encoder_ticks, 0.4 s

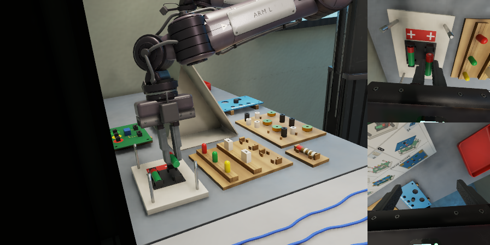R joints 0 -7 -9 106 -22 -108 31, 429 -111 212, 0 0 -100, 0 -100 0, 110. L joints 6 17 16 71 -29 -81 -53, 434 444 60, -8 16 -98, -90 -44 0, 13. Torso joints 930. Base. Camera 334 938 322, 13 -93 -36, -99 -10 -9
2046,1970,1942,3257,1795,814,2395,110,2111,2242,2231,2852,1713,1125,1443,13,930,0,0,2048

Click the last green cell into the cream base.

2047,1970,1942,3256,1796,814,2395,110,2123,2260,2187,2784,1741,1186,1447,0,930,0,0,2048
